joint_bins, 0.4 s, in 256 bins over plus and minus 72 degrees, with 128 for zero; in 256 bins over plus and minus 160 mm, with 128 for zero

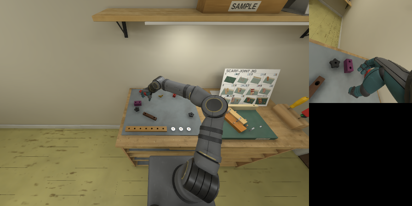R joints 29 60 74 85 -58 42 -1, 561 219 985, 0 -1 -100, 65 76 0, 47, tips 13 10 105, 20 69 106, 5 69 105. Torso joints 576. Base. Head 0 49. Camera 18 159 1545, 66 0 -75, 0 -100 0

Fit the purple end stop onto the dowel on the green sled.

109 117 110 124 116 127 176 149 128 128 128 128 128 128 128 128 128 127 128 128 128 128 128
